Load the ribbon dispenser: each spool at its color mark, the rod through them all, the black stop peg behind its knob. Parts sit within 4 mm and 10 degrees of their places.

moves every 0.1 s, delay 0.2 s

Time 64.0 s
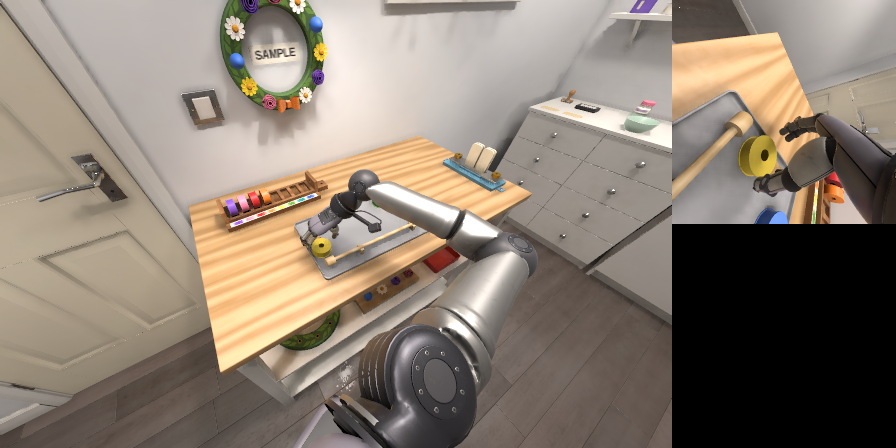C544 R493616354489597523410500456064t513501605i520578605m506578605r492534555e578581315 E450545

R499507500
R499514500
R499518500
R500518499
R500515499
R500510499
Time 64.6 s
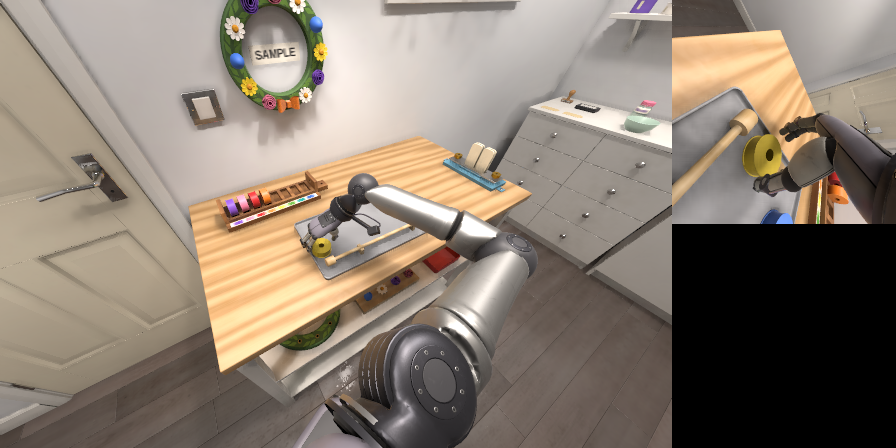C544 R493621354489597523410500456064t513501605i520578605m506578605r492534555e578581315 E450545

R499505499
hold
Rt500503500m499496500
Rt500511500m499492500
Rm499500500
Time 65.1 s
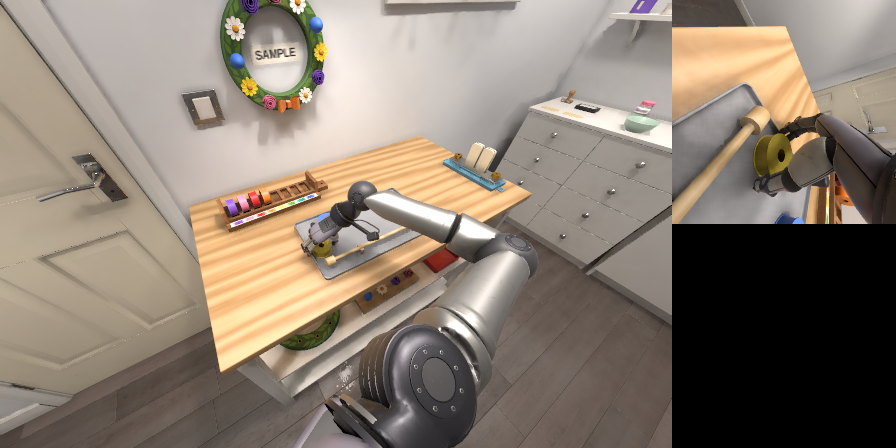C544 R493624354488597523410500456064t513502605i520579605m506577605r492534555e578581315 E450545

Rt499500500i499497500m500499500
Rt500504499i499492500m500495499r500500499
Rt500511499i499489500m500490499r500500497
Rt501515498i500489500m500490499
Rt501517498i500488500m500490499
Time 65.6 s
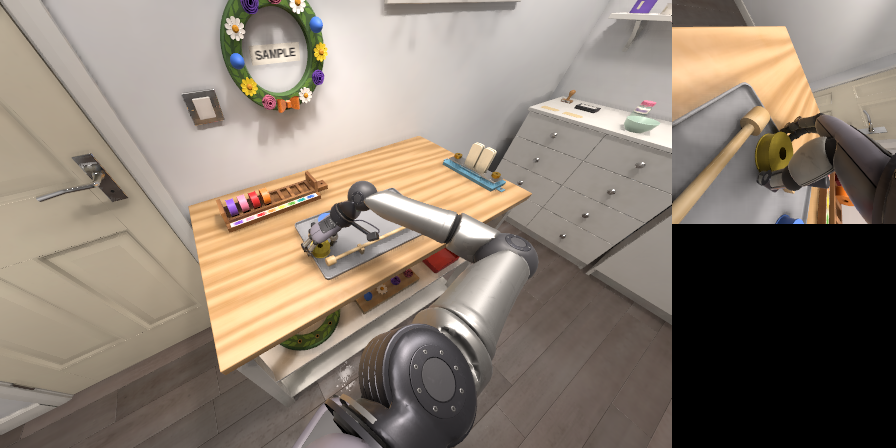C544 R493624354488597523410500456053t513508605i520575605m505574605r492534555e578581315 E450545

R500499500r500500498
R500494500i499488500r500500498
R500487500500502500500t502517498r500500498
R501480500500507500500r500500498
R501477500500513500500i499493500r500500498
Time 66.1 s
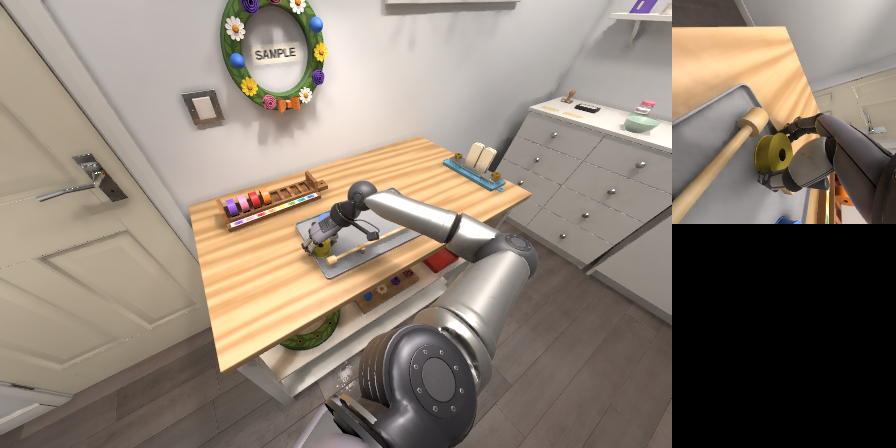C544 R493622354489597523410500456049t512509604i520571605m505572605r492534551e578581315 E450545

R503482500500519500500
R504489500500523500500
R504495500500525500500t501517498r500501499
R504498500500526500500
R504499500500526500500
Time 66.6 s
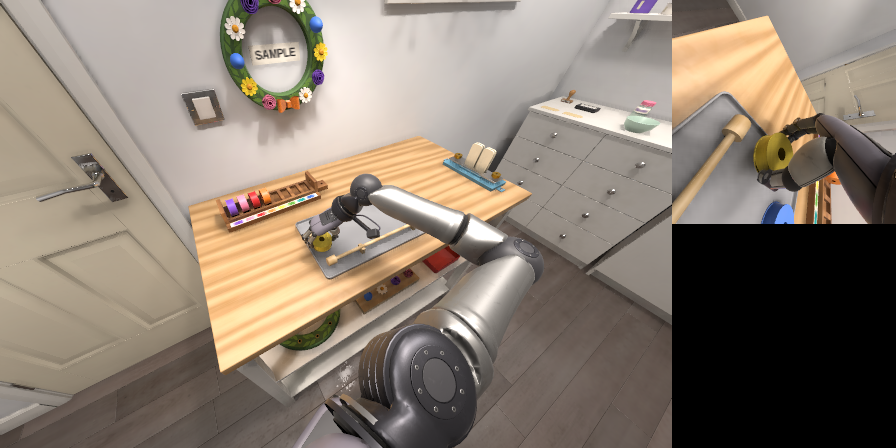C544 R494617354494597525403500475049t513509605i520571606m505572605r492534549e581582311 E450545

R504500501500526500500
R504500501500526500500t500517498r500501499
R504500502501526500500
R503500502501526500500
R503500502500526500500
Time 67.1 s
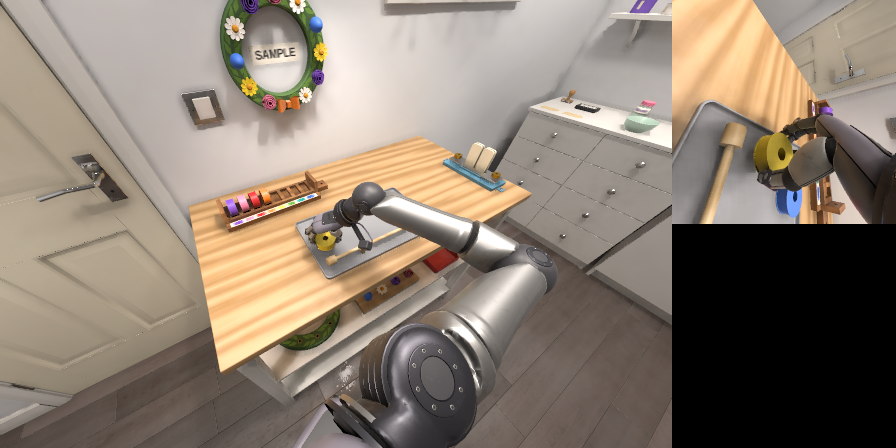C544 R497617355504597525401500513049t513509605i520571606m505572605r492536547e583582308 E450545

R503500502500526500500
R504500502500526500500
R504500503500526500500
R504500504500526500500
R504500504501526500500
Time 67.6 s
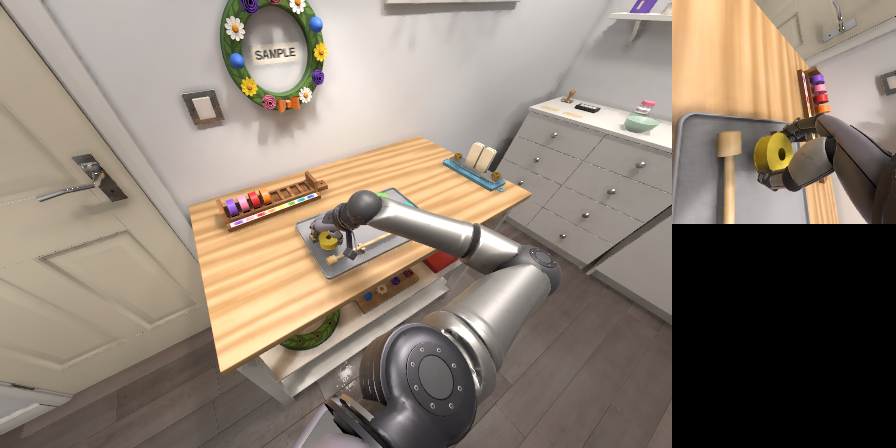C544 R498617356511597523410500543049t513509605i520571606m505572605r492536547e583581308 E450545

R504500505501526500500
R503500505501526500500
R503499505500526500500
R503499505500526500500
R504499506500526500500
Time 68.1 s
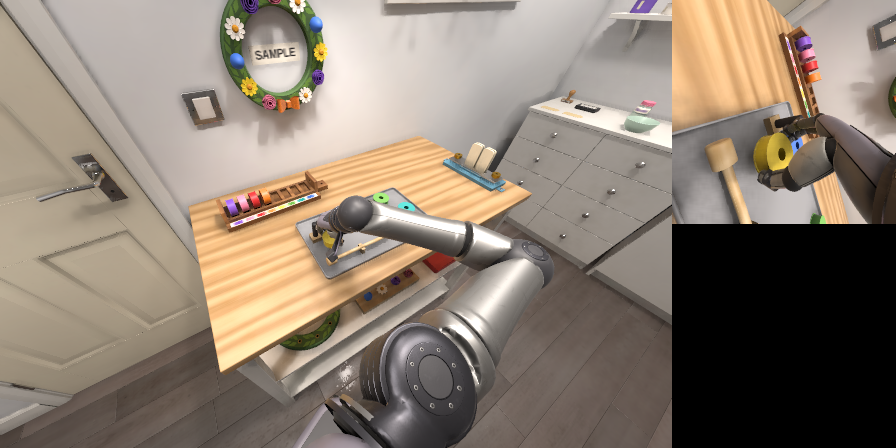C544 R500617358519597518430500571049t513509605i520571606m505572605r492536547e580580312 E450545

R504500506500526500500
R504500506500526500500
R504500506500526500500
R504500506501526500500
R504504506501526500500
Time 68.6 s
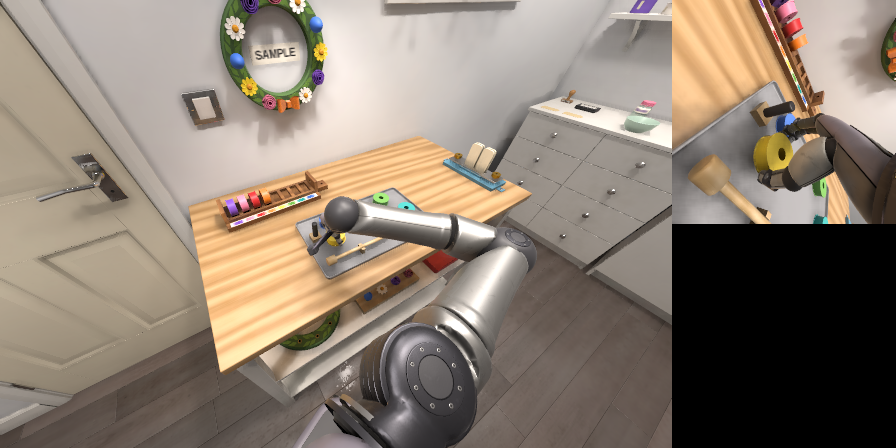C544 R502617360523597510459500591049t513509605i520571606m505572605r492536547e575578318 E450545

R504509506501525500500
R503514504500518499500
R501516502500511499500
R500514500
R500510500500502500500t500513498i500495499m500493499
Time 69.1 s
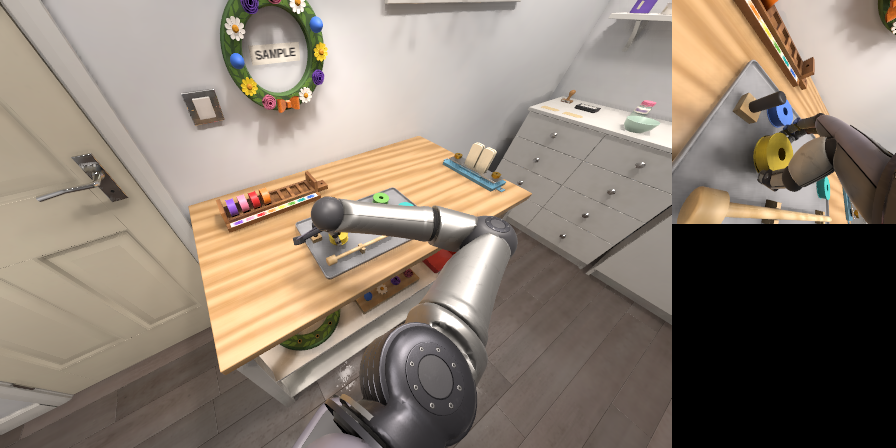C544 R504620362525597503489500599049t513509605i520571606m505572605r492536547e570577322 E450545

Rt500504500i500498500m500498500
Rt500499500i500501500m500501500
Rt500498500i500502500m500502500
Rt500497500i500503500m500503500
R499500499t500496500i500505500m500504500
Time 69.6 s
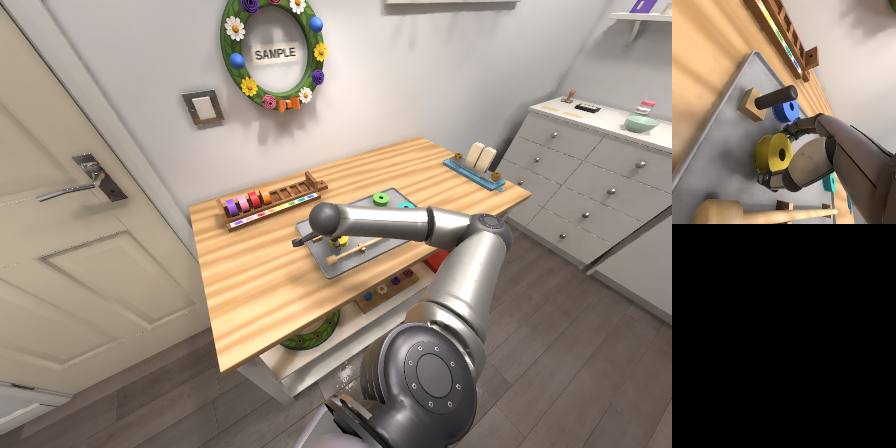C544 R504624362526597502492500600053t513507605i520572605m505573605r492536547e570577323 E450545

Rt500492500i500506500m500506500r500499504
Rt500494500i500504500m500504500r500498505
Rr500498506
Rm501500500r500499504
R500499500500500501500r500500503
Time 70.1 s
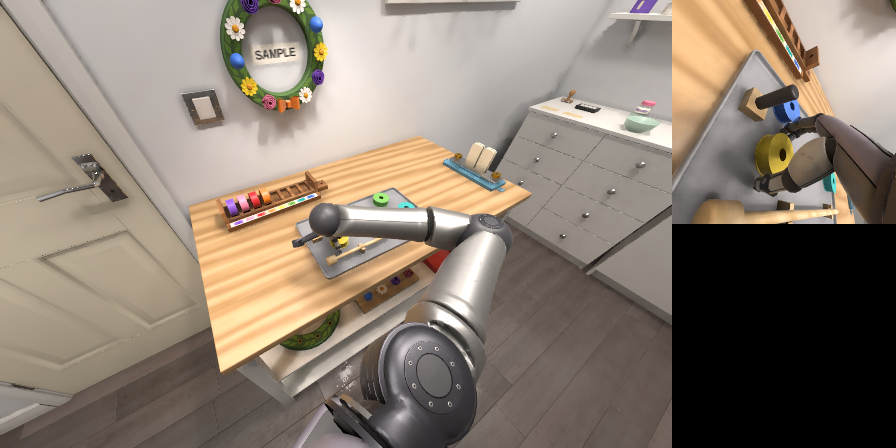C544 R504624362526597502492500600066t513500605i520579605m505579605r492534552e570577323 E450545

R500499500500500507500r500500502
R502499500499500514500
R503499499499500520500
R504499499499500522500
R503499499499500523500e527506470
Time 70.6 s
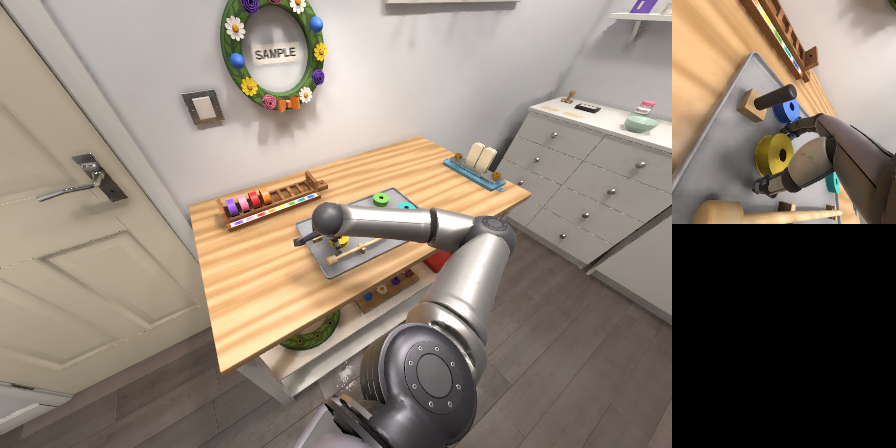C544 R504624362518598501492500600067t513500605i520579605m506579605r492534555e574578319 E450545

R503499499498500524500
R503499500498500524500
R503499500499500524500
R503500500499500524500
R503500500499500524500
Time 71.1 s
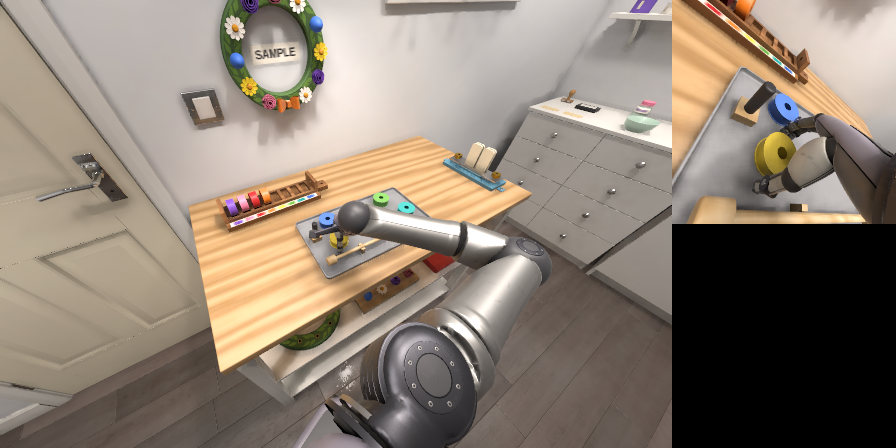C544 R505623362487599499492500600067t513500605i520579605m506579605r492534555e583581308 E450545

R503500500499500524500
R503501499498500524500
R503501499498500524500
R503502500498500524500
R503502500499500523500
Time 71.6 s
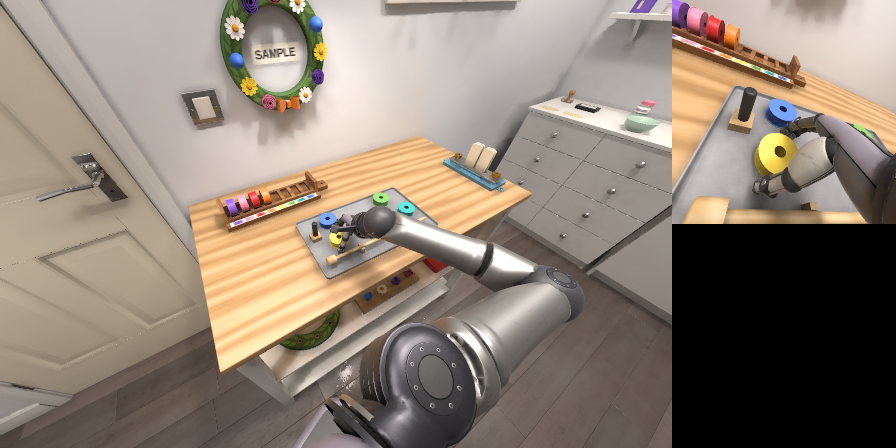C544 R505624362453588496492500600067t513500605i520579605m506579605r492534555e589586296 E450545

R503502500499500522500
R502501500499501516500
R501500500500501510500
hold
hold
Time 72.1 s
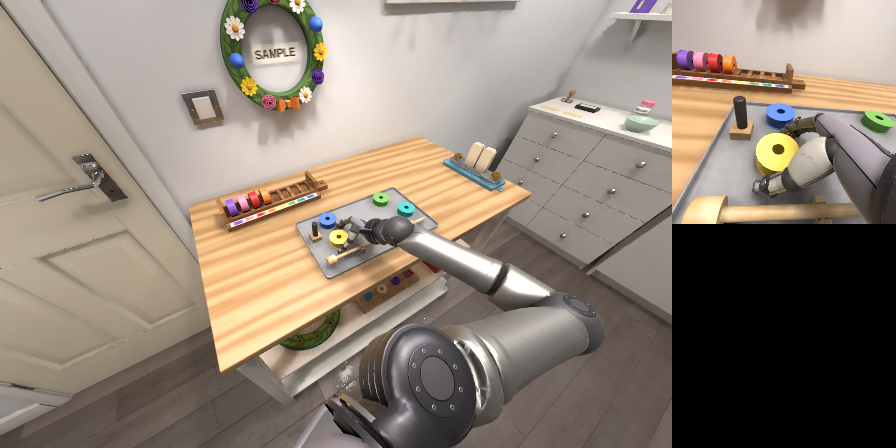C544 R505624362433574495492500600067t513500605i520579605m506579605r492534555e591589289 E450545

hold
hold
R500500500
R501500501t500504500i500496500m500496500
Rt500512500i500489500m500488500
Ri500489500m500488500
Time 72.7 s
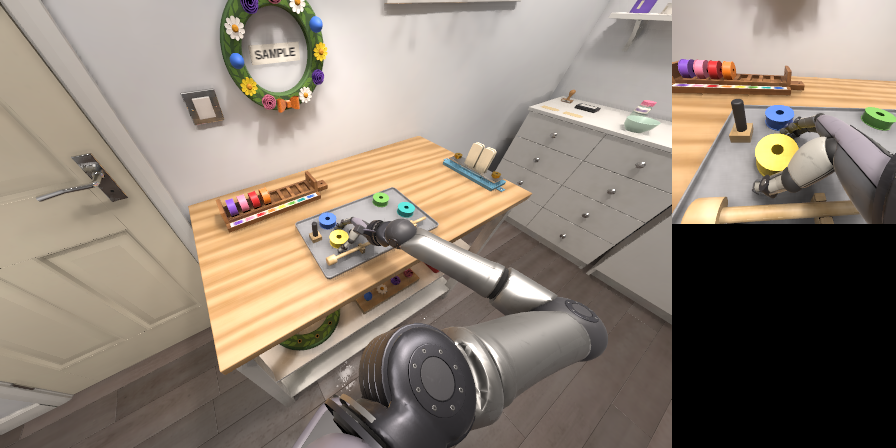C544 R506624362431572495492500600062t513502605i520576605m506577605r492534555e591589288 E450545

Rt500501500i500500499m500499500
Rt500506500i500499500m499499500r500500499
Rt501514499i499496500m499496499r500500498
R499498499t501518498i499492500m500492498
R499493499t501515499r500500498
R499485500t501517498i499489499m500489498r500500498
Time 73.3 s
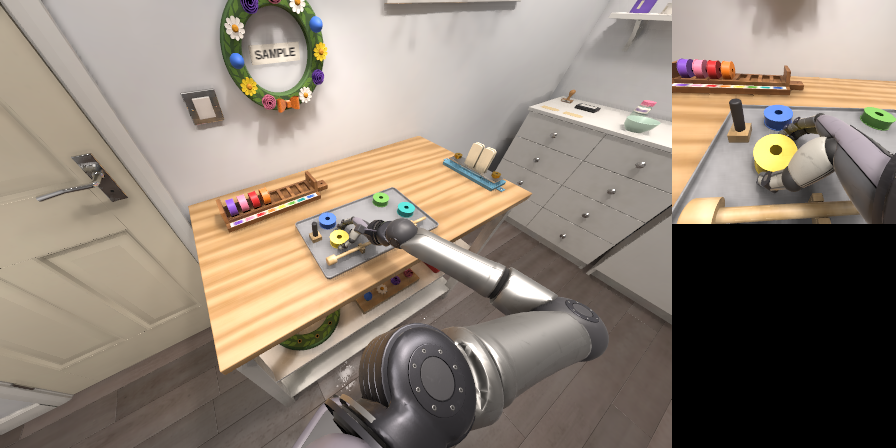C544 R506624363431572495492499600050t513509605i520572605m505571605r492534554e591589288 E450545

R496470502500499498500r500500498
R492457505501498495500m500490499r500500498
R483450512503497489500t500518498r500500498
R474452518505496484500
R466461524507495480500r500500498
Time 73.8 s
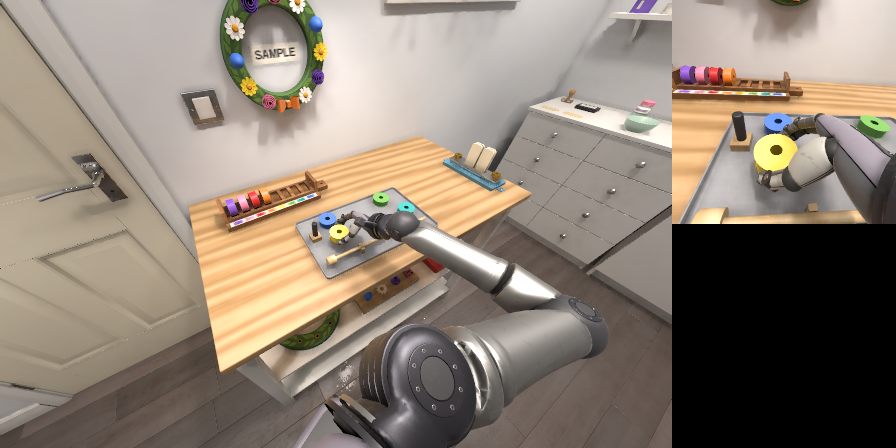C544 R504613364434575495491499600050t513508605i520570605m505570605r492534551e590587292 E450545

R462471526508494478500
R461481528509493477500
R460487528509493476500i500491500r500501499
R460491528509493476500
R460493527509494475500
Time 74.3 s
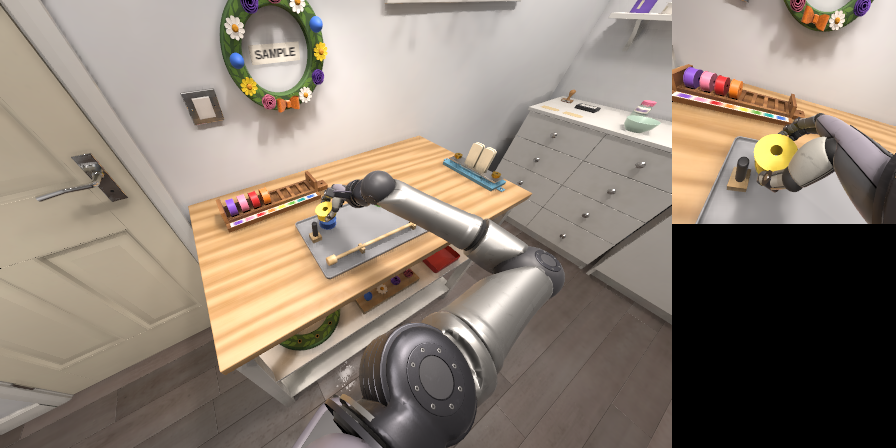C544 R492602374459591499481493598050t512508605i520570605m505570605r492534549e579579314 E450545

R460494527509494476500r500501499
R460495527509494476500
R460495527508493476500
R461495527508493475500
R461495527509493475500
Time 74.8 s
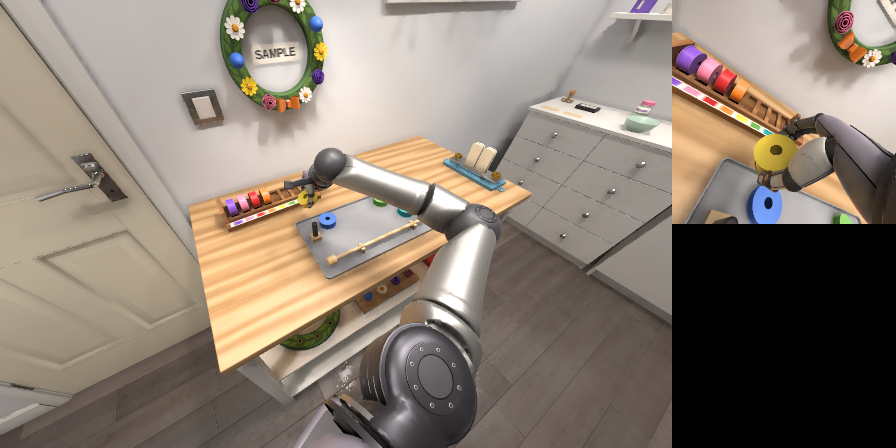C544 R478601385490599508470490595050t512508605i520570606m506570605r492536547e559572330 E450545

R461495527509493476500
R461497527509493476500
R461498527509493476500
R462501526509493476500e435495506
R462505526509493476500
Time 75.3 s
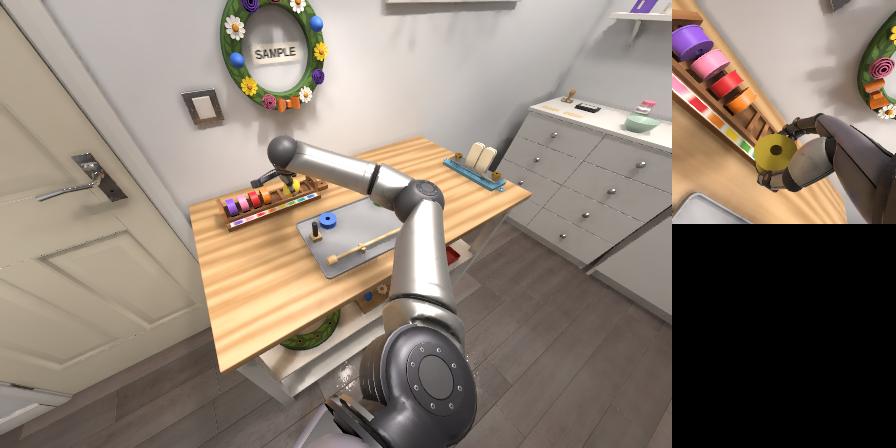C544 R465599395518597518459491591050t512508605i520570606m506570605r492536547e534567337 E450545

R465515524509494478500
R469523521508495480500
R479526515506496486500
R488524508
R496516503
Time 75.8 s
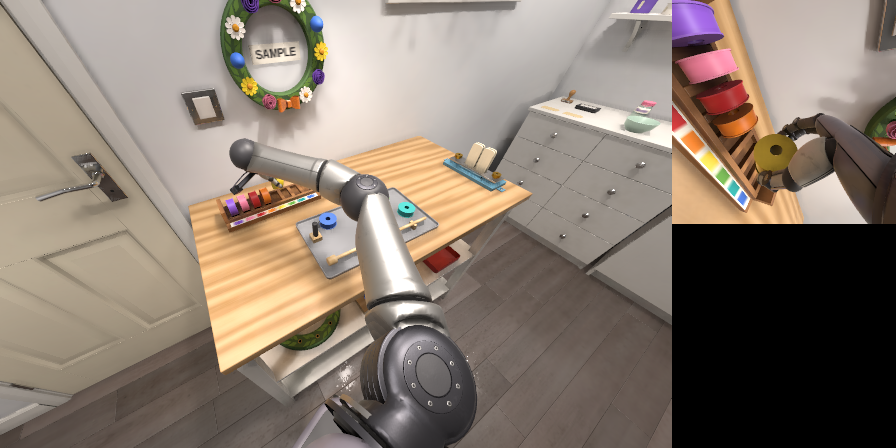C544 R452604405543585530449495586050t512508605i520570606m506570605r492536547e511567336 E450545

R499509500t502518498r499501499
hold
hold
hold
hold
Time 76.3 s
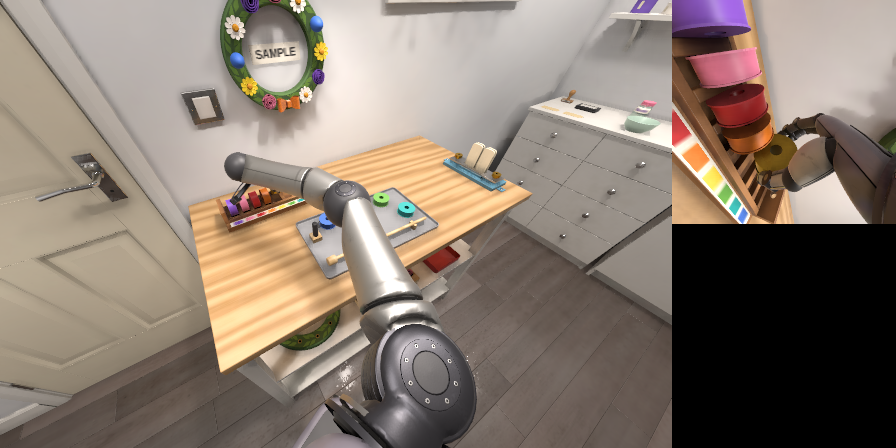C544 R450609407546582533448496585050t513508605i520570606m506570605r491536546e508569336 E450545

hold
hold
R501498498
hold
hold
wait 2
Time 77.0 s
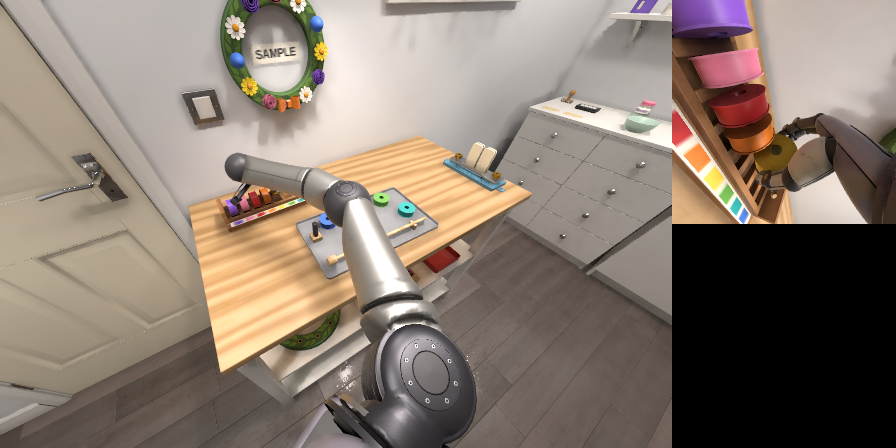C544 R451609406546582533448495585050t513508605i520570606m506570605r491537546e509569336 E450545

R500502499500499500500
R501506499500498500500
R501509499
R501509499
R501507500
R502505500
R503503501
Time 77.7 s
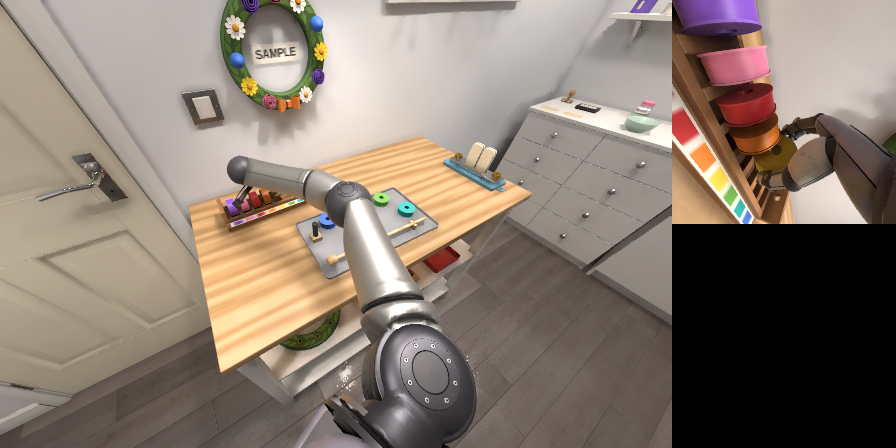C544 R451612407546582534446496584050t513508605i520570606m506570605r491537546e510570336 E450545

R503502500501500500500
R501503499503500496500
R498505497506500492500
R495507496508500487500
R493508495509500485500t500514499i499493500m500493499
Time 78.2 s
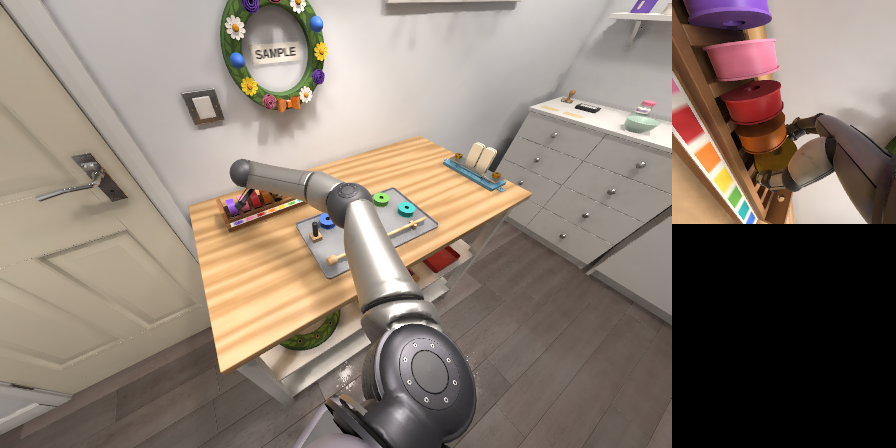C544 R451614407548580535446495584050t514508605i520570606m506570605r491537546e509571336 E450545

R495506496507500488500t500505500i500498500m500498500
Rt500499500i500501500m500501500
Rt500498500i500502500m500502500
R500500498501500499500t500497500i500503500m500503500
Rt500496500i500504500m500504500
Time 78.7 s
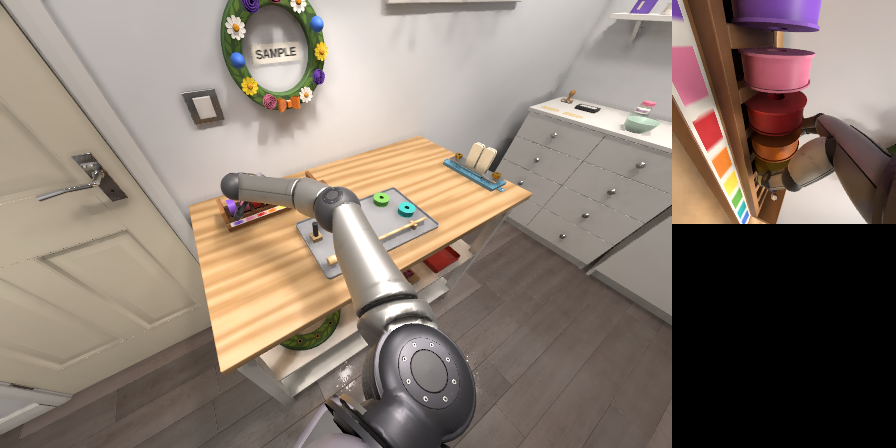C546 R447615403559570541447496585053t513506605i521572606m506572605r491537546e500571330 E450545

Rt500495500i500505500m500506500r500499504
hold
R500498499t499498500r500499504
Rr500499504
Rr501499504
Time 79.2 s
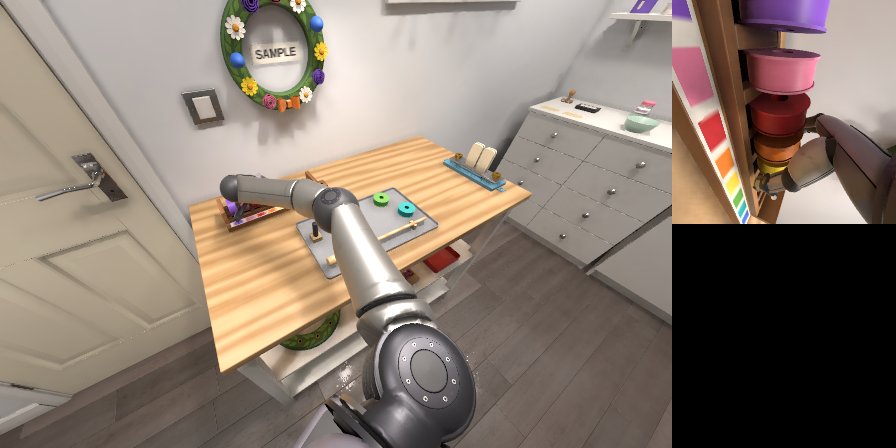C544 R450616406559569542445496584064t513501605i521577606m506578605r491535550e503572335 E450545

Rr501499504
hold
hold
R500492499t500499500i499501500
R502485499500501501500e503496501
R508472499500502504500e515492503
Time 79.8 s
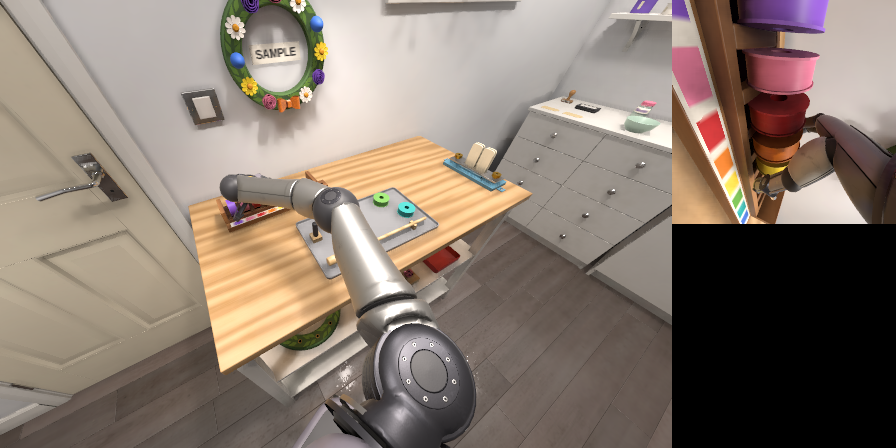C544 R450616406558569542445495584065t512500605i520578606m506578605r492534555e503572335 E450545

R517463499501505508500i500501500
R529463499501508514500
R538470499501510519500
R544480499501512522500
R546488499501512523500
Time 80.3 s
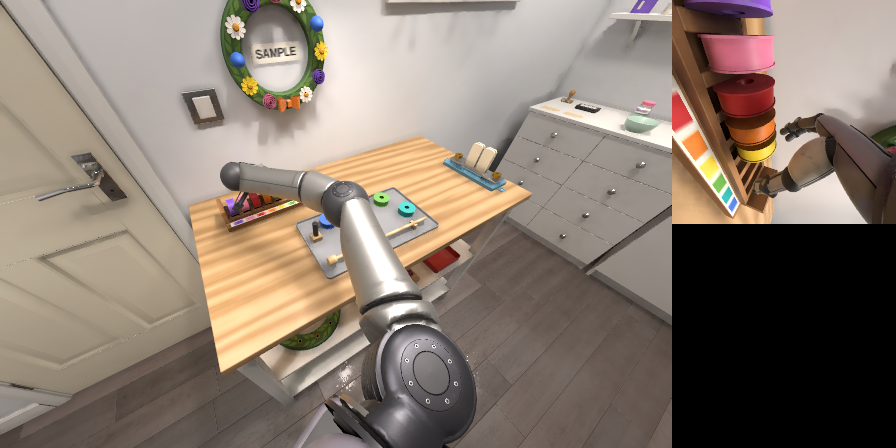C546 R452605403555574538452490587067t512500605i520579606m506578605r492534555e509567332 E450545

R546494499501513523500
R546496499500513523500
R547498499500513523500
R547499499500513523500
R547500499501513523500
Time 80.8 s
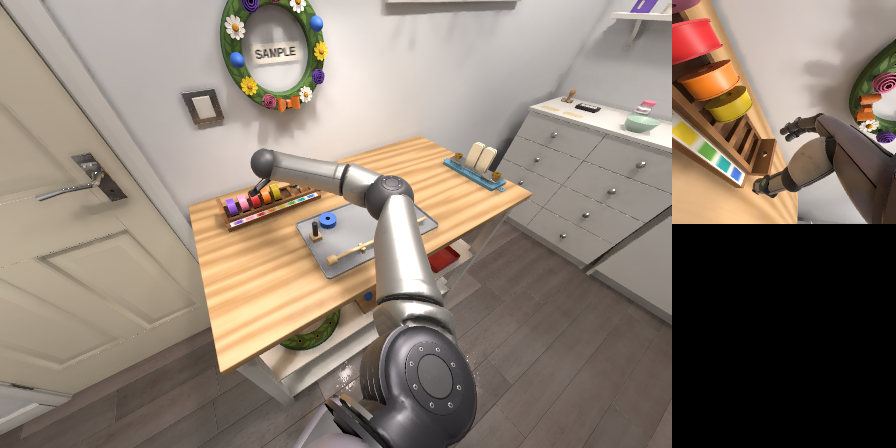C544 R472602407535588533470477593067t512500605i520579606m506578605r492534555e534568337 E450545

R547500499501513523500
R547500499501513524500
R547501499501513524500
R547501499501513524500
R547501498501513523500
